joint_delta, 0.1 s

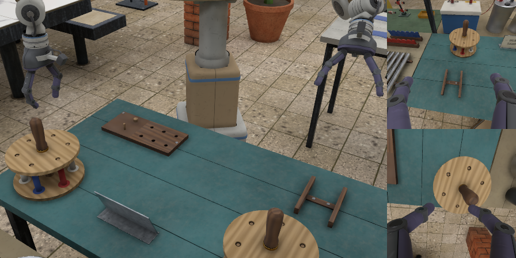R joints 55 66 -61 83 -82 -16 134, 360 -512 243, 6 -5 -100, 85 -53 8, 56, tips 0 -37 146, 0 36 146. L joints 12 31 1 107 -62 -37 144, 492 268 308, 69 -37 -62, -47 -88 0, 126, tips 0 74 146, 0 -74 147. Torso joints 725. Base. Camera 1320 -217 776, -82 9 -57, 11 99 0

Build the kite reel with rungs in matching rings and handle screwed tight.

R542580409701527509602501t500500500i500501500 L501499500498500499499500t500501500i500500500 B500500500
